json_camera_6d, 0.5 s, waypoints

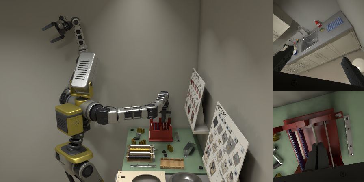R 203 225 2114, 1 93 38, 100 1 -4, 2. L -600 -377 1905, -88 47 -6, 22 53 82, 110. Base. Camera 1806, -1 -96 -29
{"right": {"position": [0.203, 0.225, 2.114], "rotation": [0.041, -0.377, 0.925, 0.999, 0.009, -0.041], "gripper": 0.002}, "left": {"position": [-0.600, -0.377, 1.905], "rotation": [-0.415, -0.707, 0.573, 0.223, 0.531, 0.817], "gripper": 0.110}, "base": [0.000, 0.000, 0.000]}

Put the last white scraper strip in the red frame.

{"right": {"position": [0.203, 0.237, 2.117], "rotation": [0.042, -0.334, 0.942, 0.999, 0.008, -0.042], "gripper": 0.000}, "left": {"position": [-0.600, -0.377, 1.905], "rotation": [-0.415, -0.707, 0.573, 0.223, 0.531, 0.817], "gripper": 0.110}, "base": [0.000, 0.000, 0.000]}
